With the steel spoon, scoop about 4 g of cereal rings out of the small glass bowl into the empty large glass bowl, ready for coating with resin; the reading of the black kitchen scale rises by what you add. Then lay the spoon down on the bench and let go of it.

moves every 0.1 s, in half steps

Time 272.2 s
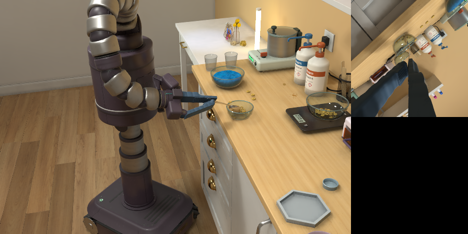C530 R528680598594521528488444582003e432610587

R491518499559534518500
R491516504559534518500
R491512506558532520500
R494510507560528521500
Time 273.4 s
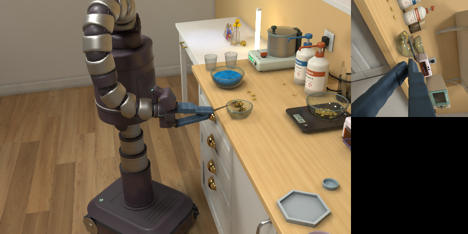C530 R526691596599511511512402485003e428627586

R507486491496504478500
R504484494496502484500
R503488497496502491500
R502492499
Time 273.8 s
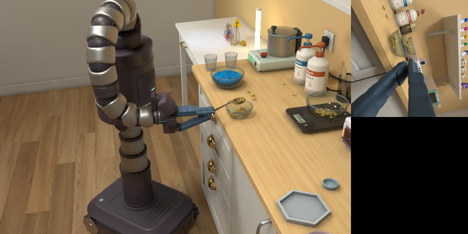C530 R527689594599499510500401488003e429634585

hold
hold
hold
hold
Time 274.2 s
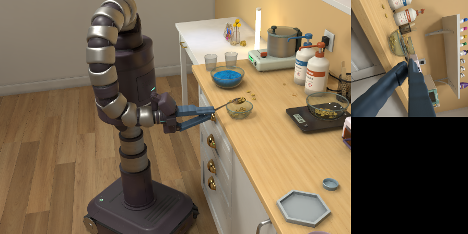C530 R527688594600499510500401488003e429635585

R505494502
R513492501
R523490499497502499500
R533488497497504499500
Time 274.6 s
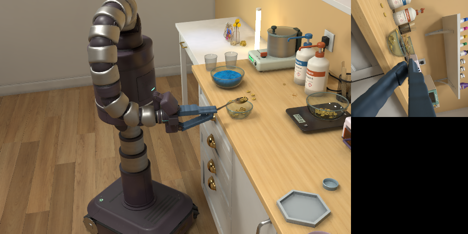C530 R530688593600499509500401488003e432634585

R544484497498506501500
R552482496498506501500
R557480497496508500500
R561482497496508500500
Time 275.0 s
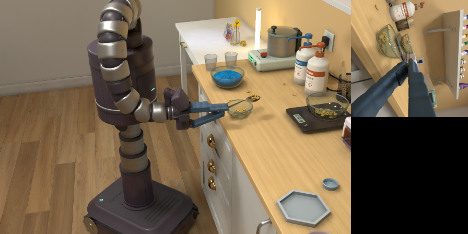C530 R541684592600499505500400491003e441631587

R561482497498508501500
R559484496498508501500e557486508
R559482498496506501500
R561482495496506501500
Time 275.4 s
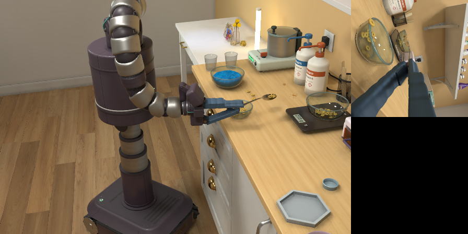C530 R555681590600500500500400493003e454627589

R562482495496508501500
R563484496496510501500
R568484497496510506500
R569486496497510508500
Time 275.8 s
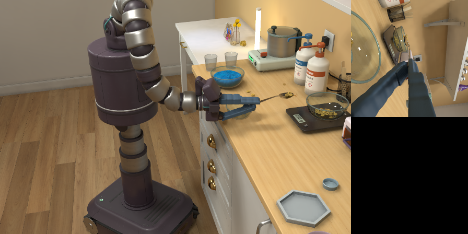C530 R569678589600502495502400496003e466623593

R569488494495510509500
R569488494495510509500
R569486496493510509500
R567488495489510511500
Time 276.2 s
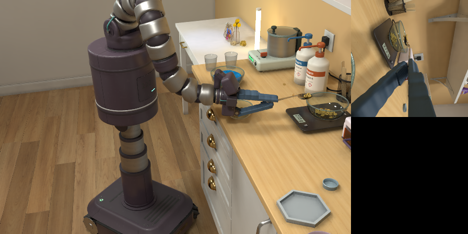C530 R585675587599508489508400499003e480618599

R562486495477504511500
R553486492465498510500
R545482489450492509500e549480509
R541478490435484509500
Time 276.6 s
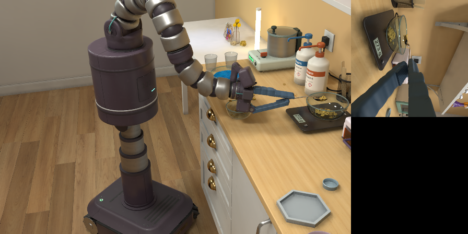C530 R598672584599512488515404525003e492613603

R533476496426476508500
R526476496422474503500
R521478498420470500500
R516480502419466498500
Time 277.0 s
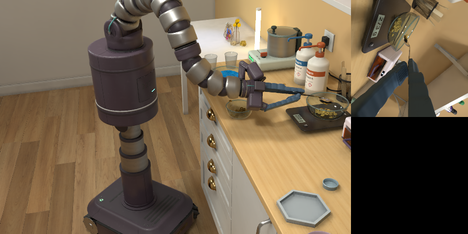C530 R605668584599513502507435576003e497611601

R512478504421462497500
R510480504422460494500
R509482507424456494500
R506484509428456492500
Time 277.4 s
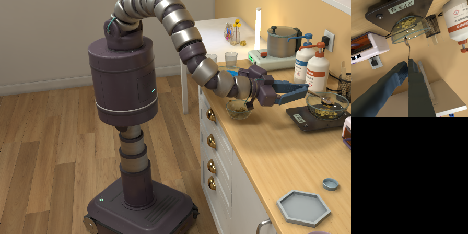C530 R608664585595518525477487596003e501611595

R506482510434460492500
R504486509444466494500
R504482509465478499500
R504470505484494502500
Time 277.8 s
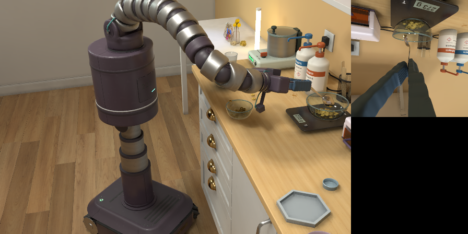C530 R609661587587529540452525584003e504610592

R500462506508512510500
R490458508528526517500
R478460515539536521500
R469464519545540525500
